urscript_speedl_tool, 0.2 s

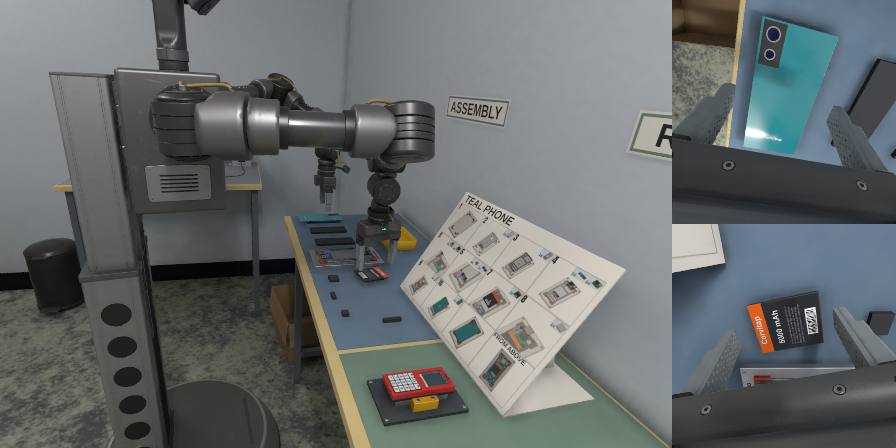R 133 447 900, 0 100 0, -90 0 -44, 89. L -16 436 1357, 0 100 -1, 26 -1 -97, 88. Base. Camera 500, 2 35 93, 100 -6 0

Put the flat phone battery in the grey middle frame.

speedl(in_tool([0.004, 0.002, 0.073, 0.00, 0.00, 0.07]), a=5) # right
rq_move(49) # right
speedl(in_tool([0.000, 0.000, 0.000, 0.00, 0.00, 0.00]), a=5) # left
rq_move(50) # left
set_base([0.000, 0.000, 0.00])
